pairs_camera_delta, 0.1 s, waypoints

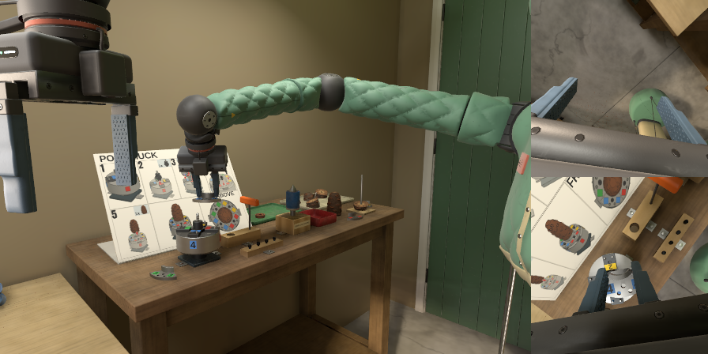R -146 36 906, 2 83 56, 100 -1 -2, 33. L -169 6 331, 1 99 16, 30 -15 94, 110. Base. Camera 350, -1 -99 -16

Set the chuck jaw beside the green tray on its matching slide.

R: position x=-25 y=+30 z=-31 rotation rx=-0.2 ry=-3.3 rz=-0.1 grip=-32 | L: position x=+0 y=-1 z=+0 rotation rx=+0.0 ry=+0.0 rz=+0.1 | base forward=+0 left=+0 turn_left=+0.0
